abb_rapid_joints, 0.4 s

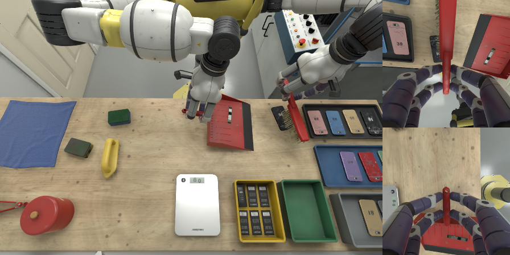R joints 121 25 -97 103 109 -101 -94, 618 -164 106, 9 -21 -97, -98 18 -13, 15, tips 30 -20 234, 29 21 234, -29 21 234, -29 -20 233. L joints 122 38 -97 97 -53 99 -31, 598 231 156, -16 -10 -98, -2 -99 10, 16, tips 29 20 233, 29 -21 234, -29 -21 234, -29 21 233. Torso joints 463. Camera 989 -240 784, -41 6 -91, 14 99 1
T_ROB_R: MoveAbsJ [120.9,25.3,-97.4,102.6,109.5,-100.7,-94.4], vmax, fine, tool0;
T_ROB_R: g_MoveTo 15.5;
T_ROB_R: Set_thumb [29.5,-20.0,233.6];
T_ROB_R: Set_index [29.5,21.0,234.1];
T_ROB_R: Set_middle [-29.5,21.1,234.1];
T_ROB_R: Set_ring [-29.5,-20.0,233.5];
T_ROB_L: MoveAbsJ [121.9,38.3,-97.1,96.9,-53.3,99.1,-30.5], vmax, fine, tool0;
T_ROB_L: g_MoveTo 15.8;
T_ROB_L: Set_thumb [29.5,20.2,233.0];
T_ROB_L: Set_index [29.5,-21.2,233.7];
T_ROB_L: Set_middle [-29.5,-20.5,233.9];
T_ROB_L: Set_ring [-29.5,20.8,233.5];
Set_torso [462.5];

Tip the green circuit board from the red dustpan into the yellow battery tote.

T_ROB_R: MoveAbsJ [119.9,33.5,-95.1,107.4,107.3,-93.2,-95.1], vmax, fine, tool0;
T_ROB_R: g_MoveTo 0.8;
T_ROB_R: Set_thumb [29.5,3.6,223.1];
T_ROB_R: Set_index [29.5,-17.4,214.7];
T_ROB_R: Set_middle [-29.5,-17.3,214.7];
T_ROB_R: Set_ring [-29.5,14.2,217.4];
T_ROB_L: MoveAbsJ [122.0,38.1,-97.2,97.0,-53.6,99.1,-30.3], vmax, fine, tool0;
T_ROB_L: g_MoveTo 1.1;
T_ROB_L: Set_thumb [29.4,-1.6,223.5];
T_ROB_L: Set_index [29.5,16.6,214.6];
T_ROB_L: Set_middle [-29.5,17.0,214.2];
T_ROB_L: Set_ring [-29.5,-13.4,218.2];
